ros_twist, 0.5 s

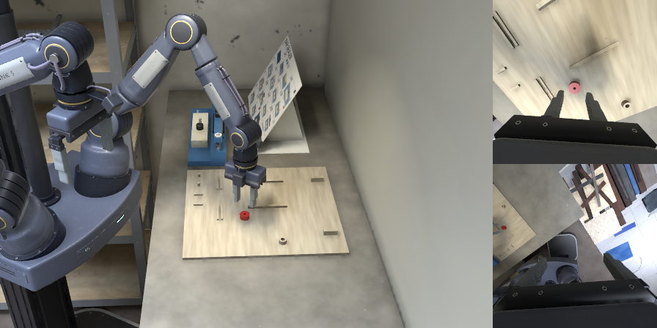R 380 -231 520, 0 0 -100, 0 -100 0, 110. L 438 306 77, 0 0 -100, 100 -5 0, 42. Base. Camera 1055 -919 1138, -37 74 -56, 89 45 0

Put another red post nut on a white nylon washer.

right_twist: {linear: {x: 0.000, y: 0.000, z: 0.000}, angular: {x: 0.00, y: 0.00, z: 0.00}}
right_gripper: {position: 0.110}
left_twist: {linear: {x: 0.000, y: -0.002, z: -0.068}, angular: {x: 0.00, y: 0.00, z: 0.00}}
left_gripper: {position: 0.042}
cmd_vel: {linear: {x: 0.000, y: 0.000}, angular: {z: 0.000}}
